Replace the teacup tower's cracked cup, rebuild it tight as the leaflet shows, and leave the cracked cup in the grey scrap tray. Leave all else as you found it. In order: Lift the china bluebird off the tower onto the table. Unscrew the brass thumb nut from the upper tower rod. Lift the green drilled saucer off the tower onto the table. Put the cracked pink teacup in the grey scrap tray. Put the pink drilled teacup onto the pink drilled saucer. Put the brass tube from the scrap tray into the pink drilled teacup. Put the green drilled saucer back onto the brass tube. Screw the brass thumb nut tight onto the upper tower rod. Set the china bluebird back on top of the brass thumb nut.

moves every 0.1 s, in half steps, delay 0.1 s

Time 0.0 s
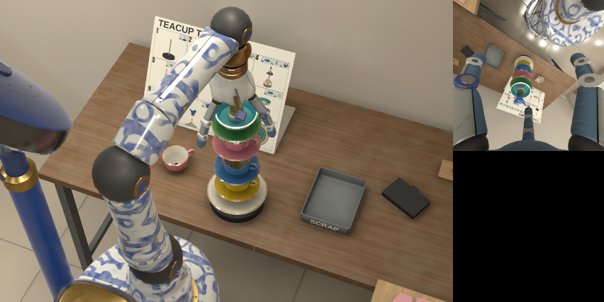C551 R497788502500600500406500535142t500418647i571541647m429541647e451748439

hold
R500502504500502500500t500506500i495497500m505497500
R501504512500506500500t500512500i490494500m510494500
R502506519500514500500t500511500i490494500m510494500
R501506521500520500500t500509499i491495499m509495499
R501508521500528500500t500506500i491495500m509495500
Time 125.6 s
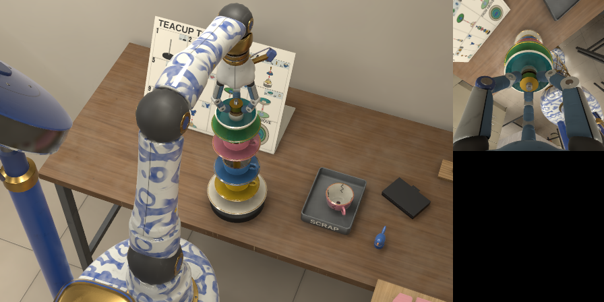C551 R499823547500600500507500400031t500477646i520513647m480512647e467751473

R500498500500392500500m498502500
R500498500500388500500t500498500
R500500500500386500500t500498500m498500500
R500500500499388502500i501500500e512500495
R500500500499390502500
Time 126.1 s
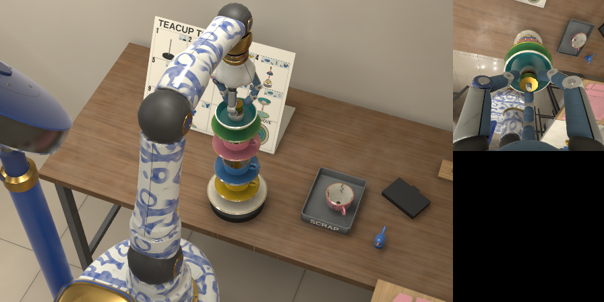C551 R499823547500600500587500451037t500474646i523514647m477514647e468751473

R503500499500388500500t500499500
R500500500502388501500
R500498500499386502500
R500500500499388502500
R500500500500388500500
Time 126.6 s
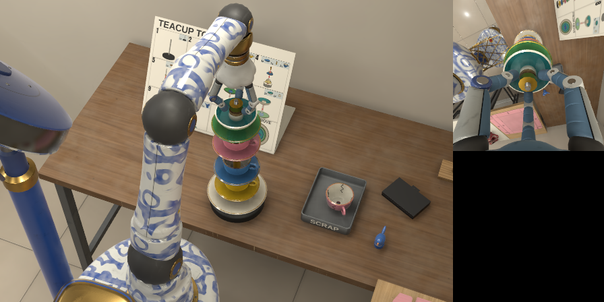C551 R499823547500600500587500549038t500473646i523514647m476513647e470752472

R498500499500388500500
R501498498500388500500
R500500500500388500500
R500500500500388500500
R500500500499388502500
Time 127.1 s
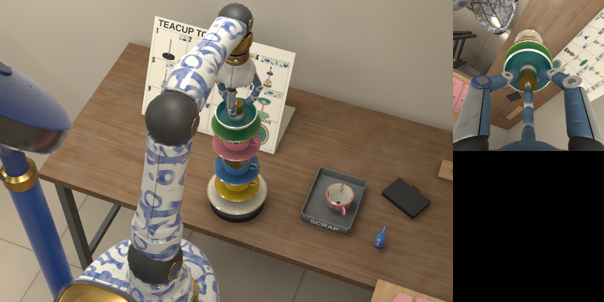C551 R499823547500600500504500600038t500473646i524514647m476513647e471751471

R500500500499388502500
R500500500500388500500
R500498500500388500500
R500498500500388500500
R500500500500388500500
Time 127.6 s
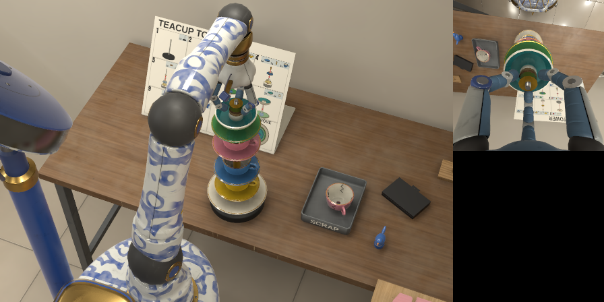C551 R499823547500600500417500556038t500473646i524514647m476513647e473752471

R500500500502388501500
R500500500502388501500
R500500500500388500500
R500498500500388500500
R500498500500388500500
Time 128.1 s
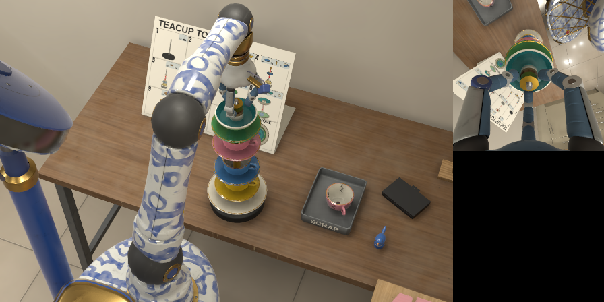C551 R499823547500600500409500459038t500473646i524514647m476513647e474752471

R501500498500390500500
R500500500500426500500
R500500500500468500500
hold
hold
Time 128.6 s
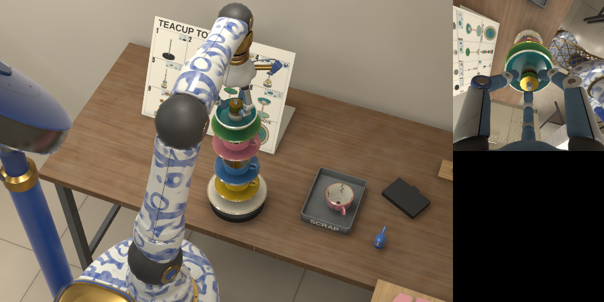C551 R499823547500600500452500412038t500473646i524514647m476513647e475752470

R500500500500504500500t500501500i499499500m502499500
R500500500500506500500t500507500i496498500m504498500
R500500500500508500500t500509500m504498500
R500498500500514500500t500504500i496498500m504498500
R500500500500532500500t500499500i496497500m504497500
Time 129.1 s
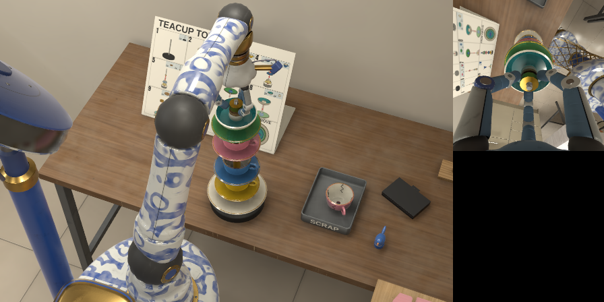C551 R499823547500600500448500415030t500479647i521512647m480512647e475752470

R500500500500552500500t500501500i499499500m501499500
R500500500500578500500t500506498i494497497m506497497
R500500500500598500500t500510496i489495494m510494494
R500500500500610500500m510493495
R500498500500612500500t500509497i487494495m510492495
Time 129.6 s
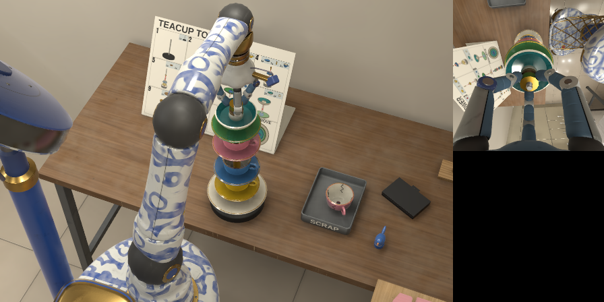C551 R499823547500600500407500463026t500480646i520510646m482511646e473752471

R498498499500614500500t500510496i486494494m511492494
R498498499500612500500m512492494
R499498502500612500500t500511495
R499500502498612499500
R499500502500612500500
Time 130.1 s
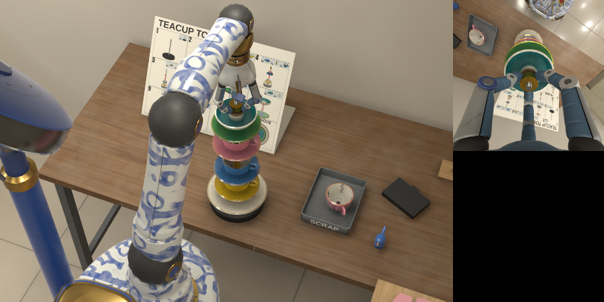C551 R499823547500600500420500560026t500480646i520510646m482511646e472752471

R499498502500612500500e502500501
R499498502500614500500
R499500502500612500500
R499498502500612500500
R499498502500612500500
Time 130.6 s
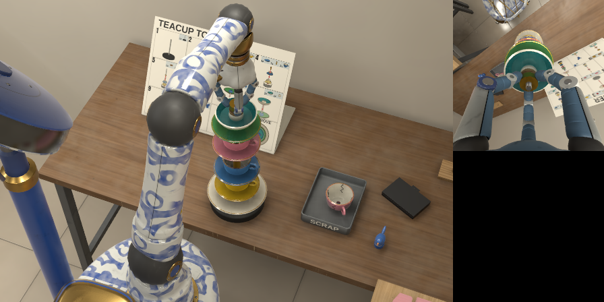C551 R499824547500600500509500600026t500480646i519510646m482510646e471751472

R499500502500612500500
R499498502501612498500
R501498503501612498500
R501500503500614500500
R501500503500614500500
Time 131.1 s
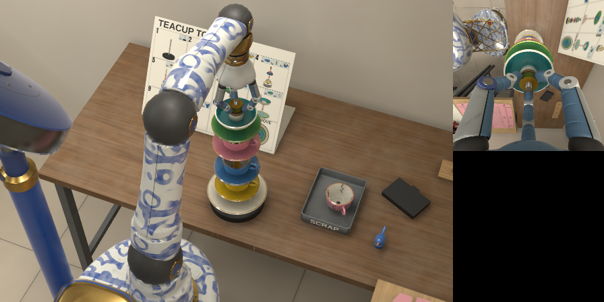C551 R499824547500600500590500545026t500480646i519510646m482510646e469751472

R501498503501612498500
R501498503501612498500
R502500501500610500500
R502500501500612500500
R502498501501614498500
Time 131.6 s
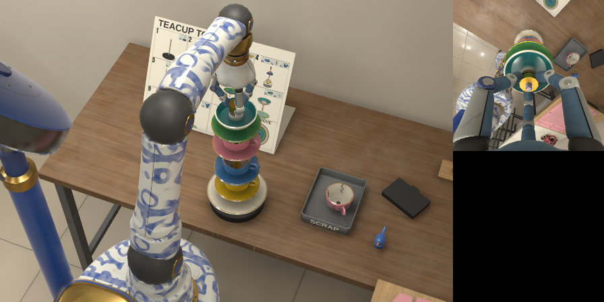C551 R499824547499600500585500448026t500480646i518511646m481511646e468751473

R502498501501614498500i488493494m514494493
R502500501500612500500
R500500500500612500500
R500498500500604500500
R500498500498568499500
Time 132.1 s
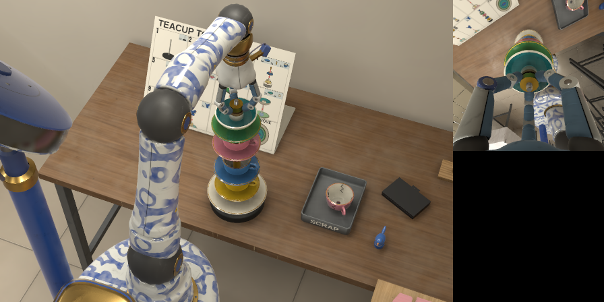C551 R499824547500600500500500400026t500480646i519510646m482512646e467751473

Rm512492494
R500498500500504500500t500509496i489495495m510493495
Rt500507497i491496496m508494496
Rt500506498i493497497m506496497
R501498498500496500500t500502499i497499499m502499499
